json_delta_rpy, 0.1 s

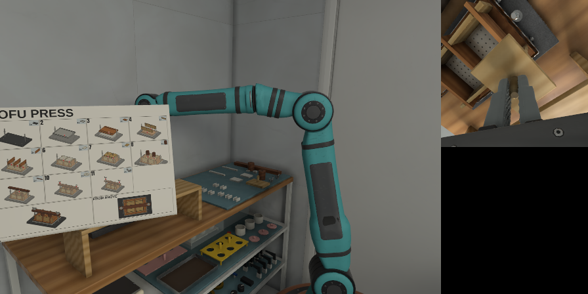R 606 414 182, 6 10 -99, -36 -93 -12, 11. Base. Camera -340 890 489, 73 -65 -22, -66 -75 1

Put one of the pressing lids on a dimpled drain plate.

{"arm": {"position": {"x": 6.7, "y": 22.3, "z": -7.2}, "rotation": {"roll": 0.2, "pitch": -0.6, "yaw": -0.4}, "grip": 0.00}}
